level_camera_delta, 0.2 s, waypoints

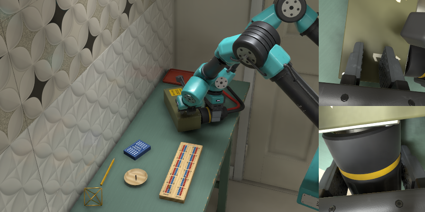R 200 1070 1469, -5 98 -19, -25 17 95, 70. L 84 1010 1434, -14 81 56, 97 0 25, 26. Camera 1106, -1 57 82, 100 2 0

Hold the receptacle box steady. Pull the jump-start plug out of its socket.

R510499502480501492490 L498517500499500500501
